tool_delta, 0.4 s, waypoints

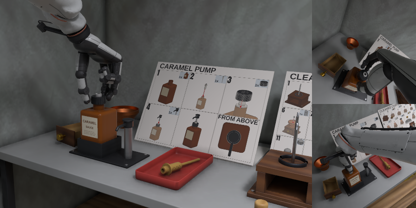R -176 217 1078, 1 100 -1, 62 0 79, 55, tips 22 29 176, 34 105 178, 9 105 178, -14 58 92, -30 55 84. Camera 400, 0 22 98, 100 -2 0

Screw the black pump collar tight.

R497501500499500447501i500500500m500500500r500499502l500501501
